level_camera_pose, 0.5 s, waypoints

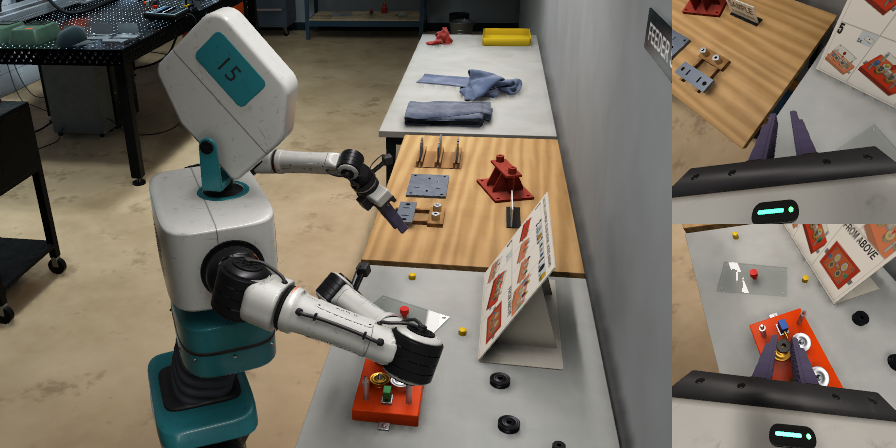R 78 968 1429, 41 79 47, 75 0 -66, 24. L 144 899 1886, 50 82 28, 49 -1 -87, 25. Base. Camera 1059, -1 43 90, 100 3 0
R520742607541579547575500434024 L536725722550582528549499413025 B500500500

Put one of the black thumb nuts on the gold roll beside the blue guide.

R520745607541579547575500434000
